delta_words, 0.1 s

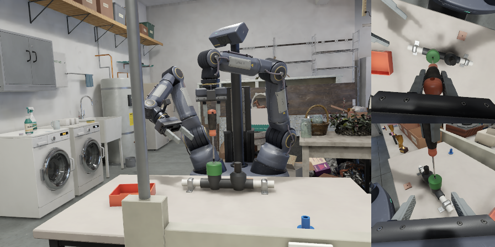R -16 185 1200, 66 53 -53, -63 0 -78, 77. L 92 110 1106, 0 100 0, 100 0 -6, 32. Base. Camera 373, -1 10 99, 100 5 0

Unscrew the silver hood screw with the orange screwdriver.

R right 0 L left 2 down 2 away 1 ccw 30 tipleft 1 close 8 B500500500
